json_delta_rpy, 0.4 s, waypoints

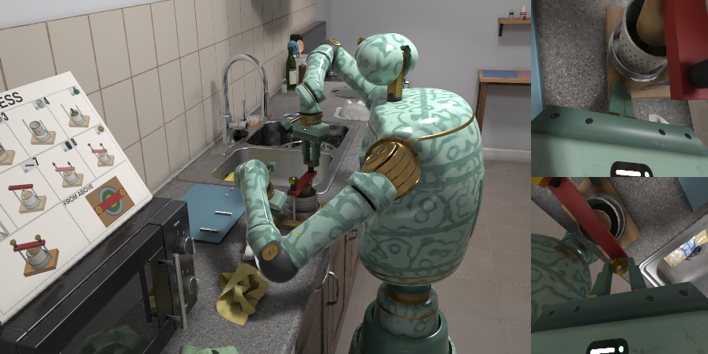R 306 -116 158, -1 1 -100, 83 -56 -2, 27. L 376 23 35, -22 -53 -82, -92 39 -1, 0. Base. Camera 59 1314 726, 24 -89 -39, -97 -25 -4

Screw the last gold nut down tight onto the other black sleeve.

{"right": {"position": {"x": 0.5, "y": 0.0, "z": -0.4}, "rotation": {"roll": 0.0, "pitch": 0.1, "yaw": 0.1}, "grip": 0.39}, "left": {"position": {"x": -0.4, "y": 0.2, "z": -6.4}, "rotation": {"roll": 0.5, "pitch": 0.1, "yaw": 0.0}}, "base": {"forward": -0.2, "left": 0.0, "turn_left": 0.0}}
